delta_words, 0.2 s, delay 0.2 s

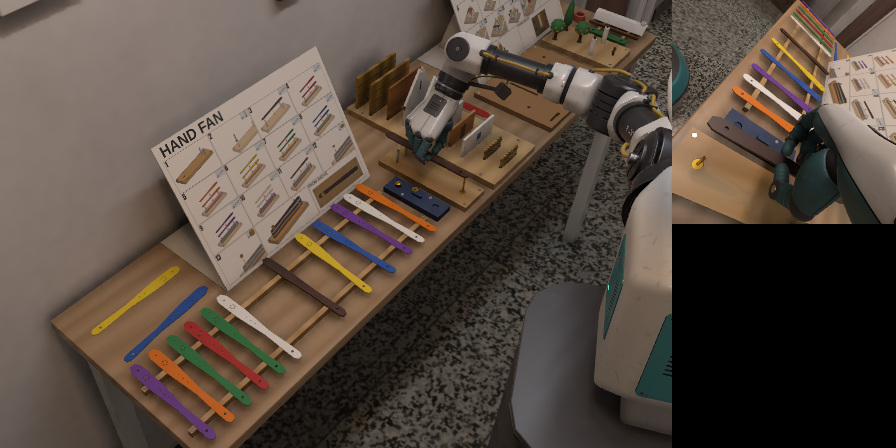R 191 1004 1169, -3 100 3, -67 0 -74, 2, tips 18 33 106, 19 58 108, 6 43 70, -10 40 62, -22 40 56. Base. Camera 1866, 0 72 70, 100 0 0

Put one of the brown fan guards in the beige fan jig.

R right 13 away 15 cw 1 close 2t500502499i500497499m500500500r500500500l500500500 B500500500
